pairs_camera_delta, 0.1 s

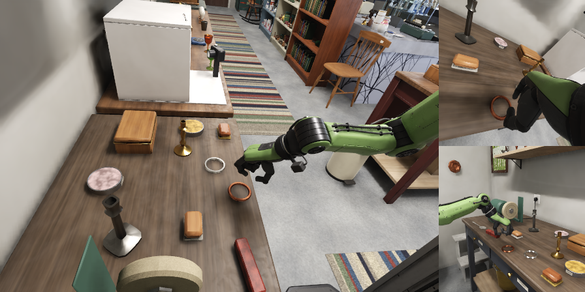R 93 94 685, -10 76 64, -89 -36 29, 11, tips 17 28 106, 17 66 108, 6 43 74, -10 40 66. Camera 1442, 10 -76 -64

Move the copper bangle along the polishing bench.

position x=-2 y=+17 z=+14 rotation rx=+0.2 ry=+0.0 rz=+0.2 thumb thumb_x=+0 thumb_y=+0 thumb_z=+0 index index_x=+0 index_y=+0 index_z=-1 middle middle_x=+0 middle_y=+0 middle_z=+1 ring ring_x=+0 ring_y=+0 ring_z=+1
